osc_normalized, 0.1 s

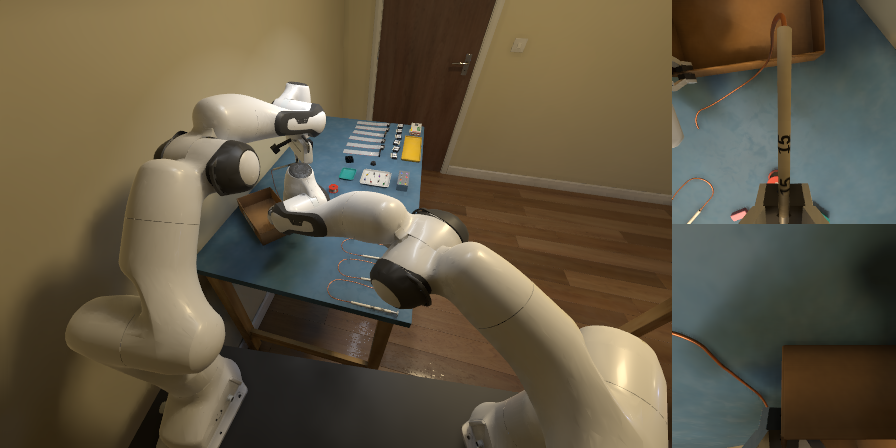R 624 283 851, 27 26 -93, -68 73 0, 3. L 808 294 984, -5 7 -100, 82 57 0, 7. Camera -83 12 1519, 71 11 -69, 15 -99 0

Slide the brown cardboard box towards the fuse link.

[-0.003, -0.019, 0.000, 0.000, 0.000, -0.028, 1.00, 0.000, 0.000, 0.000, 0.000, 0.000, 0.000, 0.99]
